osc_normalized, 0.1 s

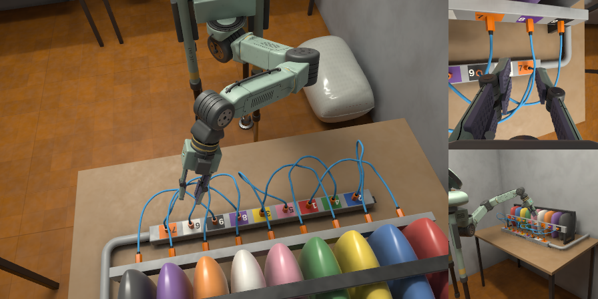R 810 -190 279, 35 -37 -86, -8 -93 36, 30. Base. Camera 1200 -120 1078, -53 4 -85, 16 99 -5

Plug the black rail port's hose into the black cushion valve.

[-0.083, 0.134, -0.003, 0.021, 0.002, -0.004, 0.49, 0.000, 0.000, 0.000]
